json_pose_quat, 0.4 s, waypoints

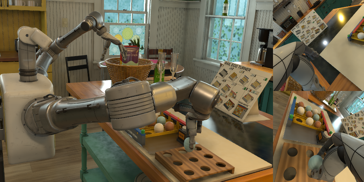R 560 -353 107, 0 -1 -100, 50 87 -1, 23, tips 14 22 134, 16 75 135, 7 47 70, -11 44 62. L 543 359 296, 0 0 -100, -94 34 0, 104, tips 9 10 133, 25 -112 135, 6 -113 135, -11 -113 131. Base. Camera -71 -1136 561, 44 86 -27, 89 -45 4
{"right": {"position": [0.560, -0.353, 0.107], "rotation": [0.000, 0.258, 0.966, -0.003], "gripper": 0.023, "thumb": [0.014, 0.022, 0.134], "index": [0.016, 0.075, 0.135], "middle": [0.007, 0.047, 0.070], "ring": [-0.011, 0.044, 0.062]}, "left": {"position": [0.543, 0.359, 0.296], "rotation": [0.001, 0.576, -0.818, 0.001], "gripper": 0.104, "thumb": [0.009, 0.010, 0.133], "index": [0.025, -0.112, 0.135], "middle": [0.006, -0.113, 0.135], "ring": [-0.011, -0.113, 0.131]}, "base": [0.000, 0.000, 0.000]}

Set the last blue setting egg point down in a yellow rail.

{"right": {"position": [0.543, -0.257, 0.116], "rotation": [0.000, 0.257, 0.966, 0.000], "gripper": 0.008, "thumb": [0.015, 0.038, 0.131], "index": [0.018, 0.061, 0.132], "middle": [0.007, 0.048, 0.068], "ring": [-0.011, 0.046, 0.061]}}
